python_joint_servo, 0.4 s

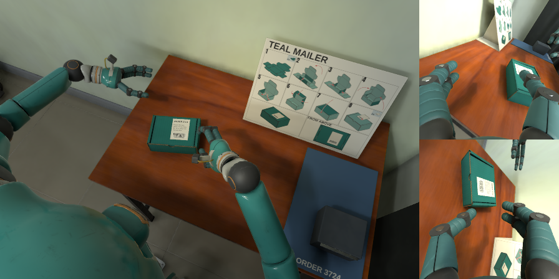R joints 49 33 -29 119 56 -67 20, 467 30 903, 32 74 -59, 60 33 73, 45, tips 0 -32 146, 12 30 146, -12 30 147. L joints 27 61 -8 78 134 -54 20, 556 343 869, 54 -79 -27, -76 -60 24, 110, tips 0 64 145, 12 -63 147, -12 -63 147. Torso joints 441. Base. Camera 173 -212 1644, 37 28 -89, 57 -82 -1
right.servo_j([0.854, 0.574, -0.511, 2.080, 0.969, -1.169, 0.346])
right.gripper.move(0.045)
right.move_thumb(0.000, -0.032, 0.146)
right.move_index(0.012, 0.030, 0.146)
right.move_middle(-0.012, 0.030, 0.147)
left.servo_j([0.467, 1.058, -0.133, 1.366, 2.346, -0.949, 0.342])
left.gripper.move(0.110)
left.move_thumb(0.000, 0.064, 0.145)
left.move_index(0.012, -0.063, 0.147)
left.move_middle(-0.012, -0.063, 0.147)
torso.move(0.441)
base.move(0.000, 0.000, 0.000)

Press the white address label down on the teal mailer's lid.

finish()
